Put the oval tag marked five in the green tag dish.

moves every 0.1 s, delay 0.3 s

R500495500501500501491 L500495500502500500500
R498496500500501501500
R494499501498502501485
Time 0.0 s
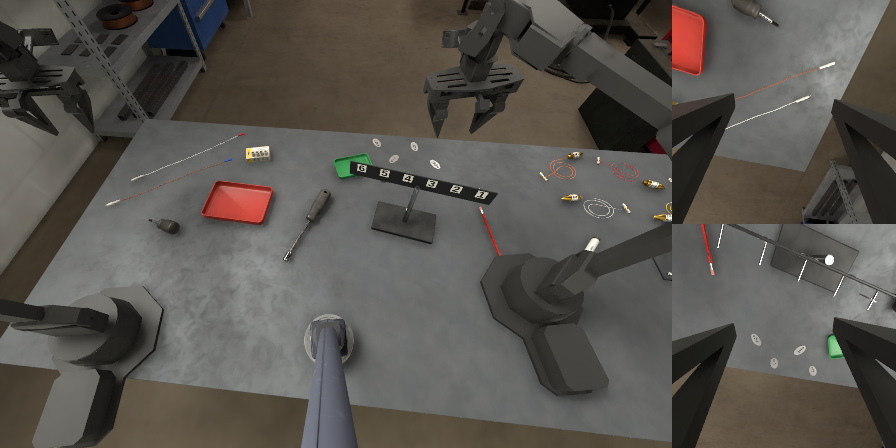C560 R558594356501600499400501490066 L372596358500600499400500491066

R488503503495504502500
R482507506492507502491
R476511508489509503500
R470515509486511503500
R466518509484512504500
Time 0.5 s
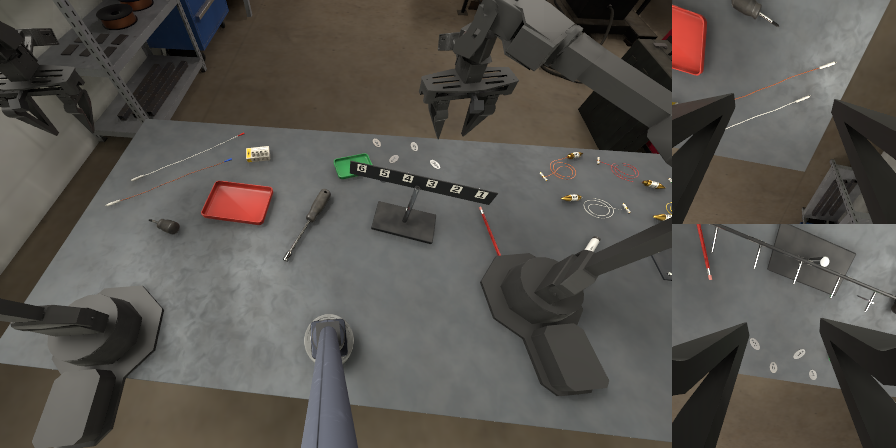C560 R556596357501600495400501493044 L372596358500600499400500491066

R464519508483512504500
R463521507483512504500
R462523506483512504500
R462523505484512504500
R464521504485511504500
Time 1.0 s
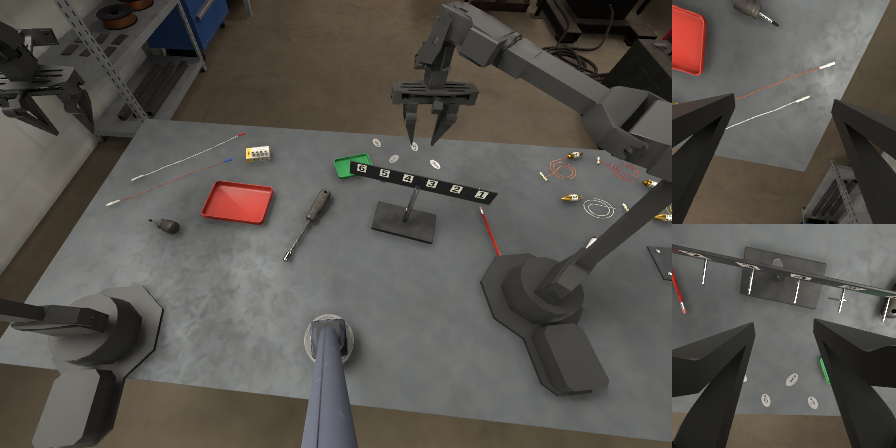C560 R544604360496596474400499509040 L372596358500600499400500491066

R470515504488509504500
R477509503492507503500
R484503503496504503500
hold
hold
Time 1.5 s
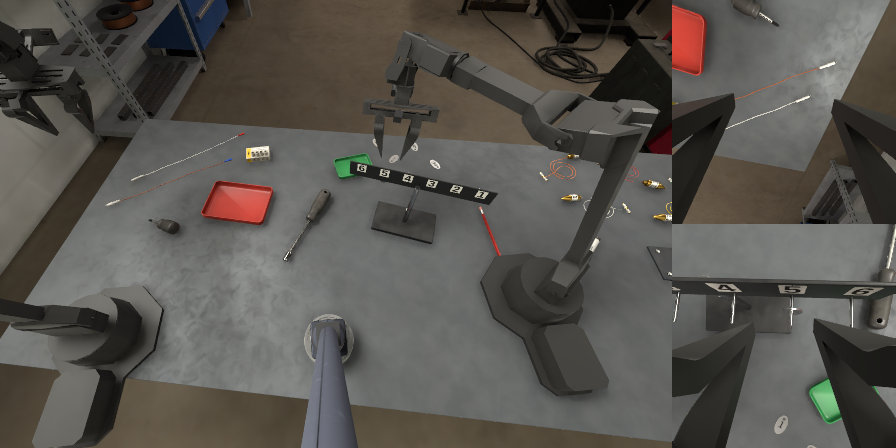C560 R530615361489588454403501525040 L372596358500600499400500491066

hold
hold
R498494501501502503500
R500496499501503504500
R502499497501505504500
R505501494501506504500
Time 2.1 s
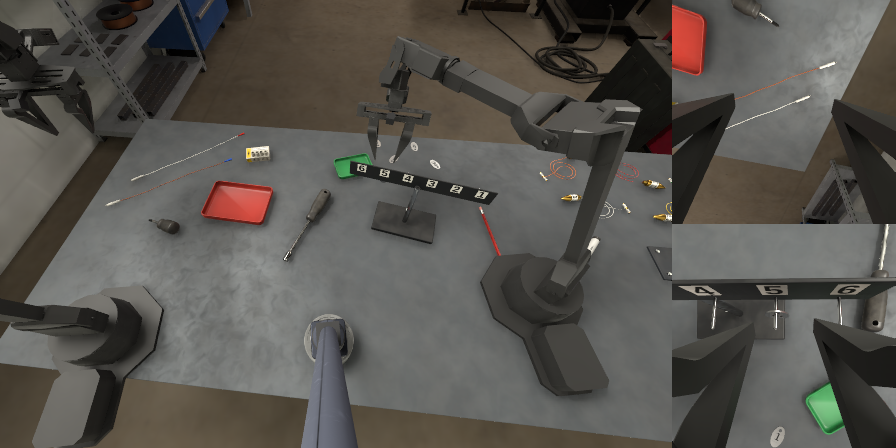C560 R528617361487587452404501527040 L372596358500600499400500491066

R503500491
R501501489502503504500
R498501489502501504500
R496500488
R495496490
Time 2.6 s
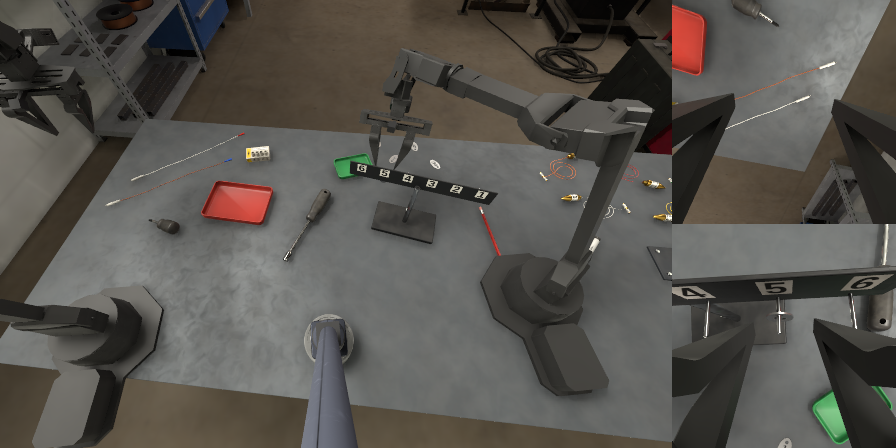C560 R529622359483586451405500532040 L372596358500600499400500491066

R496493492
R497490495
hold
hold
hold
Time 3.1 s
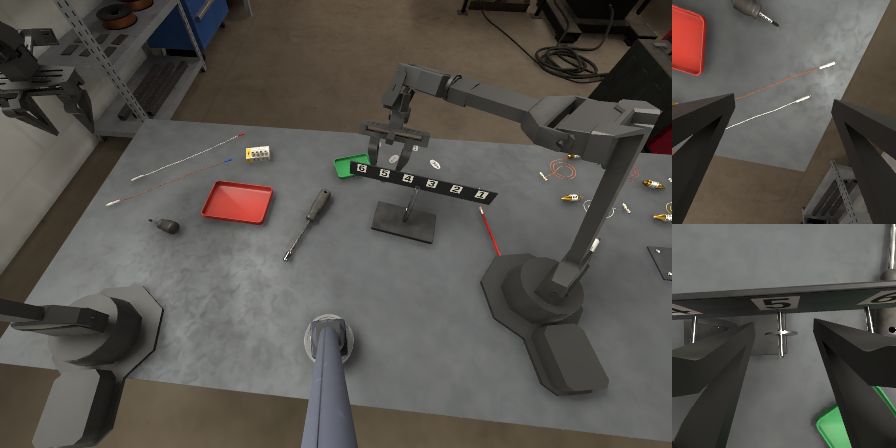C560 R528626356483585451406500533040 L372596358500600499400500491066

R499490500504500501497
R499493502505500500494
R499495503505500499496
R499495503505500499500
hold
R498493502504500500500
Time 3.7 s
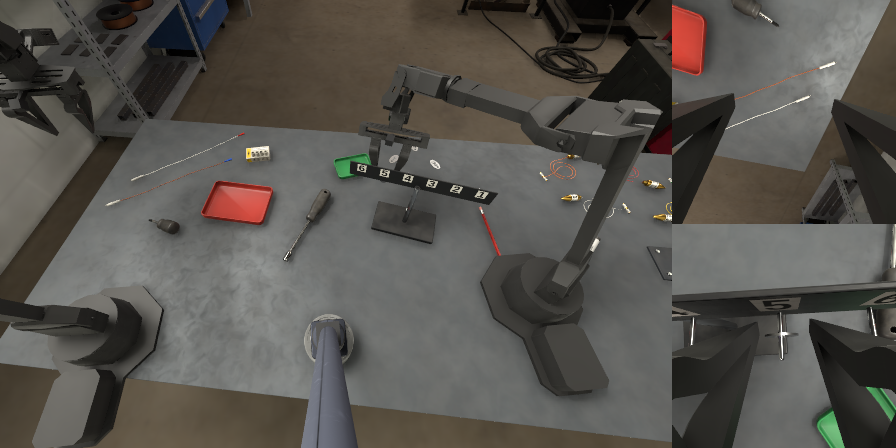C560 R528627356483586452406500533034 L372596358500600499400500491066

hold
R497492501503500502494
hold
R497491502502500502494
R498491501502500502500
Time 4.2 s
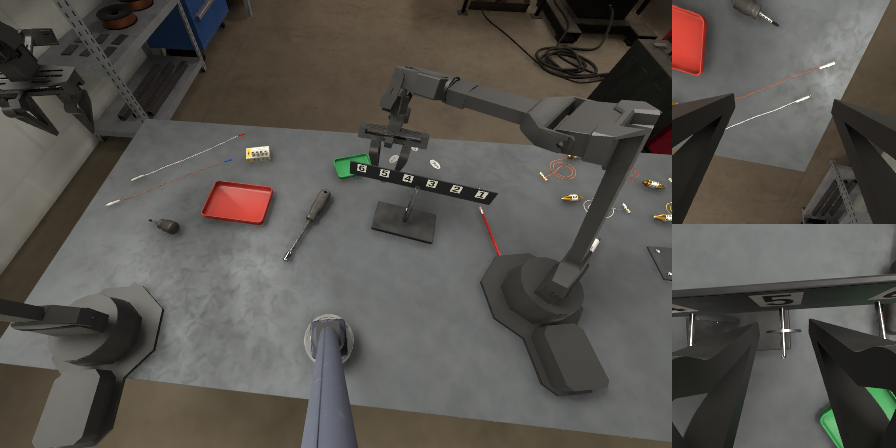C560 R529628356486588454406502533034 L372596358500600499400500491066

R498491501502500502494
hold
R498491501502500502494
hold
hold
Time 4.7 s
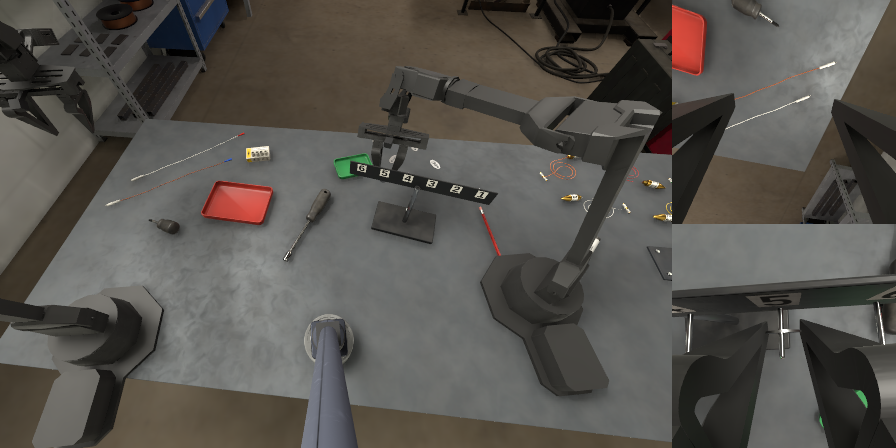C560 R528628356486588454406502533022 L372596358500600499400500491066

R499489504501501504500
R500488507501501505500
R502487510501502507500
R502487512501502507500
R502488512502502507500
R502488512502501507500
R503488513503501507500
R505488514503502507500
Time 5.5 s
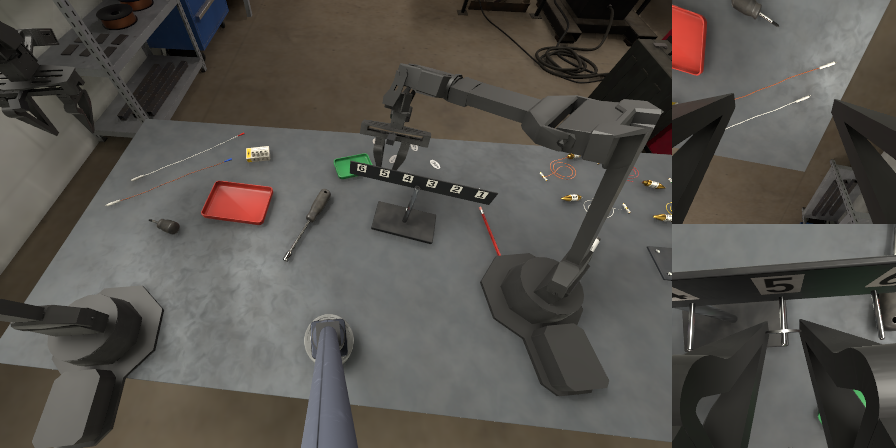C560 R529627358483587453406500534021 L372596358500600499400500491066

R509489519503505506500
R512489522503506505500
R508492522504504504500
R499496521506499504500
R487500522510493504500
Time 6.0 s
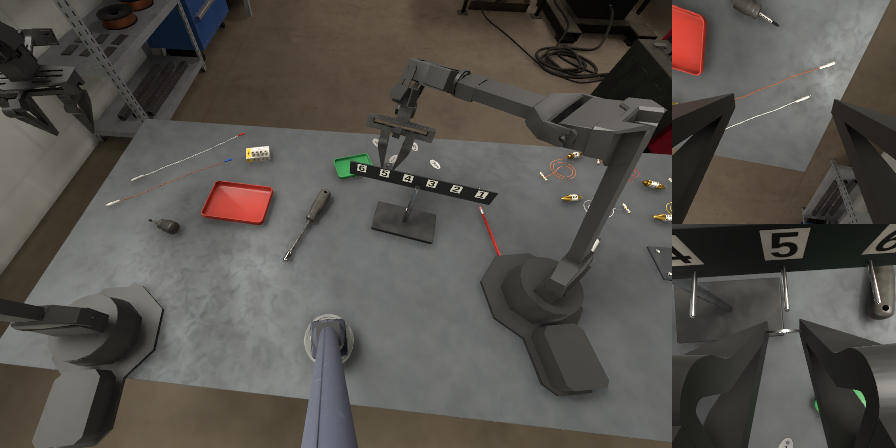C560 R531626363476586454407493536021 L372596358500600499400500491066

R480505525513488505500
R478506527516485506500
R480505526518484507500
R485501522519484507500
R488498518519484508500
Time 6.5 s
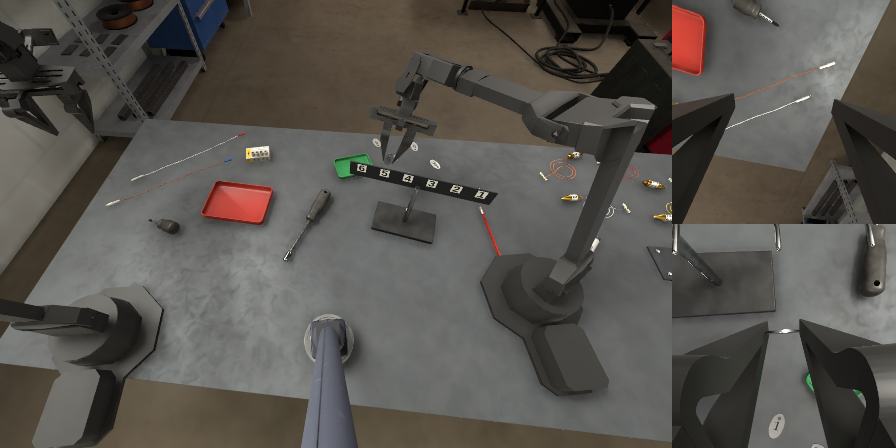C560 R531628371474588459406488533021 L372596358500600499400500491066

R490496514519484508500
R491495512519484508500
R492495509519484508500
R491493509520484508500
R491491510520484508500
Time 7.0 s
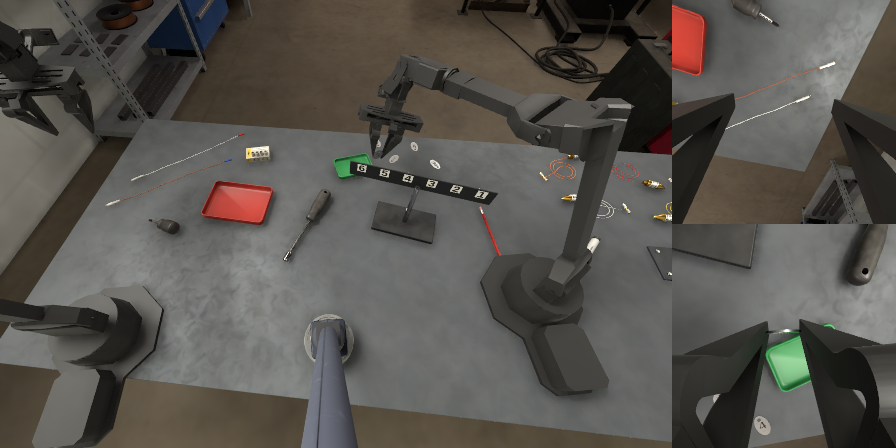C560 R526632379474593474403475505021 L372596358500600499400500491066

R491492511520484508500
R491492511520484508500
R491492512520485509500
R491492512520485509500
R490491512519485509500
